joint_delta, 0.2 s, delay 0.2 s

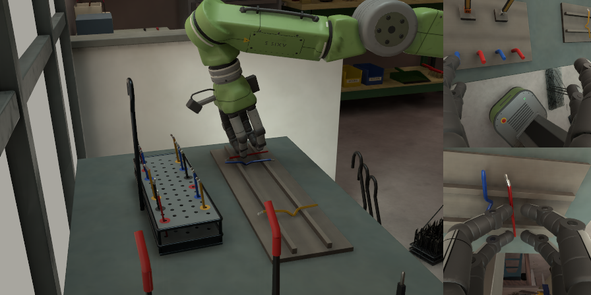R joints 43 14 72 12 56 -150 132, 398 -525 36, -25 11 -96, -43 -90 0, 8, tips 18 -12 147, 18 12 147, -18 12 147, -18 -12 147. L joints -2 37 5 90 152 157 -168, 601 38 140, 11 -58 -81, -59 -69 41, 126, tips 18 74 147, 18 -74 147, -18 -74 147, -18 74 147. Torso joints 659. Base. Camera 1067 92 394, -65 -67 -37, -71 70 -3

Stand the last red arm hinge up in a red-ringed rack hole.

R510515495471499525551499t500500500i500500500m500500500r500500500
